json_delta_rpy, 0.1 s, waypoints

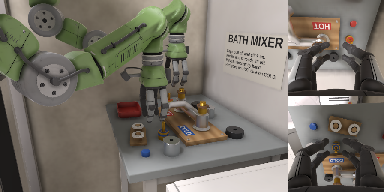R 358 -42 83, 0 0 -100, 0 100 0, 31, tips 18 -24 146, 18 23 146, -18 23 146, -18 -24 146. L 518 175 120, 0 1 -100, 0 100 1, 31, tips 19 23 146, 18 -24 146, -18 -24 146, -18 24 146. Base. Camera 178 -641 341, 24 92 -30, 97 -25 -2

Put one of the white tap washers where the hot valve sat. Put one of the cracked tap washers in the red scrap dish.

{"right": {"position": {"x": -45.2, "y": 0.6, "z": -18.0}, "rotation": {"roll": 0.2, "pitch": 0.2, "yaw": 0.1}, "thumb": {"thumb_x": -0.5, "thumb_y": -0.5, "thumb_z": 0.0}, "index": {"index_x": 0.0, "index_y": 0.7, "index_z": 0.0}, "middle": {"middle_x": 0.0, "middle_y": 0.7, "middle_z": 0.0}, "ring": {"ring_x": 0.0, "ring_y": 0.3, "ring_z": 0.0}}, "left": {"position": {"x": 1.1, "y": -52.0, "z": -3.2}, "rotation": {"roll": 0.1, "pitch": 0.2, "yaw": 1.2}, "thumb": {"thumb_x": -0.1, "thumb_y": 0.7, "thumb_z": 0.0}, "index": {"index_x": 0.0, "index_y": -0.5, "index_z": 0.1}, "middle": {"middle_x": 0.0, "middle_y": -0.6, "middle_z": -0.2}, "ring": {"ring_x": 0.0, "ring_y": -0.1, "ring_z": 0.1}}, "base": {"forward": 0.5, "left": 0.2, "turn_left": 0.0}}
